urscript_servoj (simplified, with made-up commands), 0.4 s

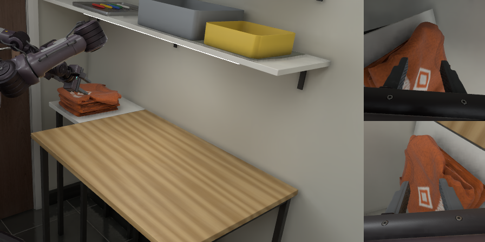R joints -51 142 54 126 -65 -37 77, 557 -178 140, 81 -11 -57, -58 -16 -80, 46. L joints 108 29 -108 103 -38 -28 21, 628 -19 139, 74 -36 -57, 33 -55 77, 51. Torso joints 596. Base. Camera -885 -1226 722, 86 34 -37, 40 -91 10
right: servoj([-0.8896, 2.4761, 0.9391, 2.1980, -1.1320, -0.6445, 1.3387])
right: rq_move(148)
left: servoj([1.8836, 0.5058, -1.8936, 1.8014, -0.6630, -0.4825, 0.3717])
left: rq_move(136)
set_torso([0.596])
set_base([0.000, 0.000, 0.0000])

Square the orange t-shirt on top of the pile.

right: servoj([-0.8647, 2.4552, 0.8805, 2.1431, -1.0274, -0.6097, 1.0045])
right: rq_move(126)
left: servoj([1.9125, 0.4606, -1.9535, 1.7163, -0.5975, -0.4019, 0.1381])
left: rq_move(137)
set_torso([0.597])
set_base([0.000, 0.000, 0.0002])
